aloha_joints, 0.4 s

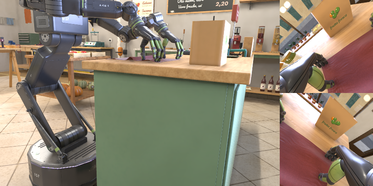R joints 77 20 -81 61 51 -61 48, 678 -113 895, 0 2 -100, 100 0 0, 57, tips 15 10 124, 21 82 125, 4 82 125, -13 81 123, -29 82 111. L joints 59 9 -37 60 20 -74 27, 683 121 895, 0 0 -100, -100 0 0, 57, tips 15 -10 124, 21 -82 125, 4 -83 125, -13 -84 122, -29 -84 110. Torso joints 410. Camera 1068 -929 948, -46 86 -23, 88 48 2
[1.030, 0.152, -0.647, 1.045, 0.355, -1.291, 0.476, 0.59, 0.015, -0.010, 0.124, 0.021, -0.082, 0.125, 0.004, -0.083, 0.125, -0.013, -0.084, 0.122, -0.029, -0.084, 0.110, 1.348, 0.341, -1.412, 1.066, 0.893, -1.063, 0.844, 0.59, 0.015, 0.010, 0.124, 0.021, 0.082, 0.125, 0.004, 0.082, 0.125, -0.013, 0.081, 0.123, -0.029, 0.082, 0.111, 0.410]

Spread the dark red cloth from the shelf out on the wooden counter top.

[1.047, 0.139, -0.647, 0.990, 0.358, -1.267, 0.461, 0.72, 0.015, -0.010, 0.124, 0.021, -0.085, 0.125, 0.004, -0.089, 0.125, -0.012, -0.081, 0.122, -0.027, -0.084, 0.109, 1.348, 0.319, -1.407, 1.013, 0.909, -1.051, 0.812, 0.73, 0.015, 0.008, 0.124, 0.021, 0.088, 0.124, 0.004, 0.094, 0.124, -0.012, 0.085, 0.121, -0.027, 0.088, 0.109, 0.410]
